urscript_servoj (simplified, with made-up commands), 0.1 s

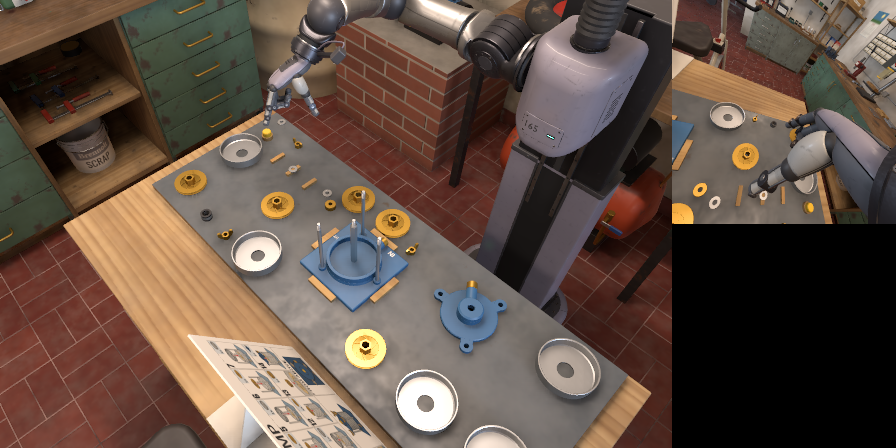R joints 164 89 37 111 -101 -74 56, 478 -352 1102, 13 26 -96, 88 -47 -1, 61, tips 13 -11 103, 13 89 104, 5 37 63, -9 34 56. Torso joints 784. Base. Camera 938 305 1755, -41 -47 -78, -73 68 -3
servoj([2.8561, 1.5596, 0.6430, 1.9317, -1.7623, -1.2849, 0.9726])
rq_move(63)
set_thumb([0.013, -0.011, 0.103])
set_index([0.013, 0.089, 0.104])
set_middle([0.005, 0.037, 0.063])
set_ring([-0.009, 0.034, 0.056])
set_torso([0.784])
set_base([0.000, 0.000, 0.0000])

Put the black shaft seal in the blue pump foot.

servoj([2.8814, 1.6643, 0.6737, 1.9466, -1.8987, -1.2714, 1.1404])
set_thumb([0.013, -0.010, 0.103])
set_index([0.014, 0.089, 0.104])
set_middle([0.005, 0.036, 0.063])
set_ring([-0.009, 0.033, 0.056])
